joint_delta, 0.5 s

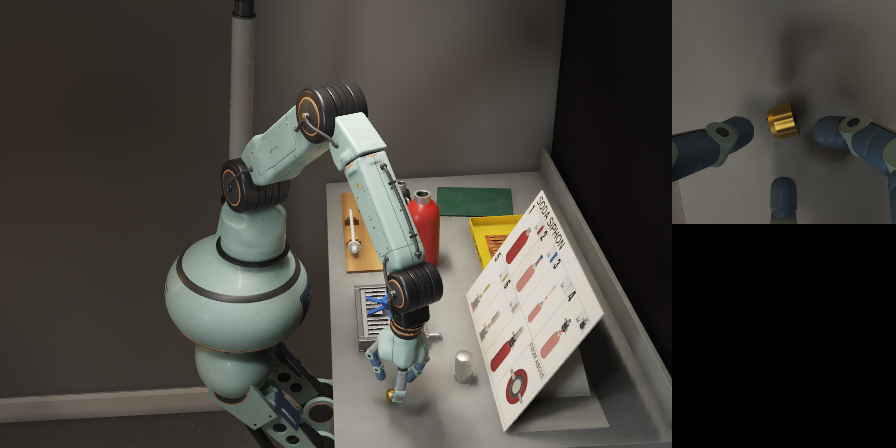R joints 57 38 94 7 56 -30, 246 -415 58, -12 16 -98, 84 -51 -19, 43, tips 0 -30 146, 26 15 147, -26 15 146. Torso joints 278. Base. Camera 169 -1586 1124, -1 85 -52, 100 -1 -5

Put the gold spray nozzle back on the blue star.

R600465607754413261501t500500500i500500500m500500500 B500500500
